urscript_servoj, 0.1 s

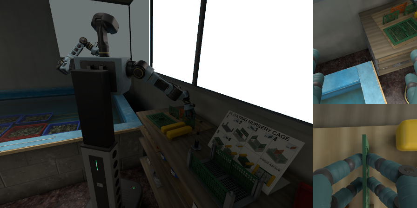R joints 18 54 -21 65 -144 89 43, 377 -595 98, -26 -34 -90, -67 74 -9, 0, tips 18 -7 131, 19 8 131, -19 9 131, -19 -6 130. L joints 65 65 -21 95 -67 91 -131, 493 274 589, 37 -71 -60, -93 -33 -17, 112, tips 19 66 131, 19 -66 131, -19 -66 131, -19 66 131. Torso joints 891. Base. Camera -798 -545 641, 92 21 -34, 23 -97 2
servoj([0.3107, 0.9377, -0.3726, 1.1294, -2.5137, 1.5558, 0.7538]) # right
rq_move(255) # right
set_thumb([0.018, -0.007, 0.131]) # right
set_index([0.019, 0.008, 0.131]) # right
set_middle([-0.019, 0.009, 0.131]) # right
set_ring([-0.019, -0.006, 0.130]) # right
servoj([1.1282, 1.1264, -0.3722, 1.6633, -1.1703, 1.5895, -2.2827]) # left
rq_move(0) # left
set_thumb([0.019, 0.066, 0.131]) # left
set_index([0.019, -0.066, 0.131]) # left
set_middle([-0.019, -0.066, 0.131]) # left
set_ring([-0.019, 0.066, 0.131]) # left
set_torso([0.891])
set_base([0.000, 0.000, 0.0000])

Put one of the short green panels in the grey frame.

servoj([0.2922, 0.9818, -0.3484, 1.2029, -2.4820, 1.6073, 0.7655]) # right
set_thumb([0.019, 0.003, 0.126]) # right
set_index([0.019, -0.006, 0.124]) # right
set_middle([-0.019, -0.007, 0.123]) # right
set_ring([-0.019, 0.007, 0.124]) # right
set_base([0.000, 0.000, 0.0002])
